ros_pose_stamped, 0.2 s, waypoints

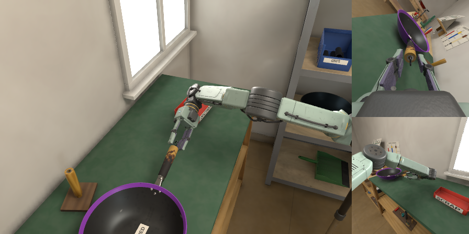R 826 168 128, 0 95 -30, 66 22 72, 36. Base. Camera 509 853 845, 33 -72 -62, -92 -39 -4
pose: {position: {x: 0.8260, y: 0.1680, z: 0.1280}, orientation: {x: -0.286, y: -0.753, z: -0.555, w: 0.207}}
gripper: {position: 0.0360}
base: {forward: 0.0000, left: 0.0000, turn_left: 0.000}

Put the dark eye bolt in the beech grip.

pose: {position: {x: 0.8264, y: 0.1678, z: 0.1278}, orientation: {x: -0.467, y: -0.655, z: -0.485, w: 0.342}}
base: {forward: -0.0001, left: 0.0001, turn_left: 0.000}
